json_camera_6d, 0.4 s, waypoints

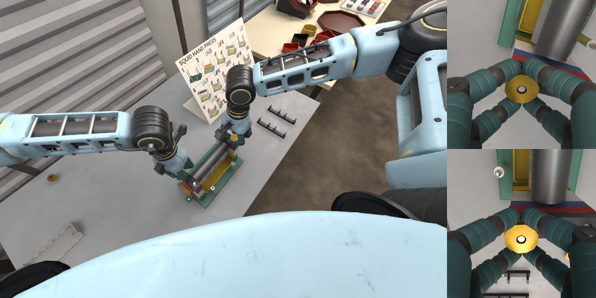R 38 -38 574, 0 47 89, -80 -54 28, 0, tips 18 -9 130, 19 8 130, -19 8 131, -19 -7 130. L -136 66 519, 0 47 88, 93 32 -17, 1, tips 19 8 131, 19 -9 130, -19 -8 130, -19 9 131. Base. Camera 673, 0 -47 -88
{"right": {"position": [0.038, -0.038, 0.574], "rotation": [-0.605, 0.705, -0.371, -0.796, -0.536, 0.281], "gripper": 0.000, "thumb": [0.018, -0.009, 0.130], "index": [0.019, 0.008, 0.130], "middle": [-0.019, 0.008, 0.131], "ring": [-0.019, -0.007, 0.130]}, "left": {"position": [-0.136, 0.066, 0.519], "rotation": [0.364, -0.823, 0.436, 0.931, 0.320, -0.174], "gripper": 0.001, "thumb": [0.019, 0.008, 0.131], "index": [0.019, -0.009, 0.130], "middle": [-0.019, -0.008, 0.130], "ring": [-0.019, 0.009, 0.131]}, "base": [0.000, 0.000, 0.000]}

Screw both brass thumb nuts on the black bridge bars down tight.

{"right": {"position": [0.037, -0.036, 0.574], "rotation": [-0.986, -0.148, 0.080, 0.168, -0.872, 0.460], "gripper": 0.002, "thumb": [0.018, -0.010, 0.130], "index": [0.019, 0.009, 0.130], "middle": [-0.019, 0.009, 0.131], "ring": [-0.019, -0.008, 0.131]}, "left": {"position": [-0.137, 0.067, 0.518], "rotation": [0.994, -0.097, 0.049, 0.109, 0.877, -0.468], "gripper": 0.001, "thumb": [0.019, 0.009, 0.131], "index": [0.019, -0.009, 0.130], "middle": [-0.019, -0.008, 0.130], "ring": [-0.019, 0.010, 0.131]}, "base": [0.000, 0.000, 0.000]}
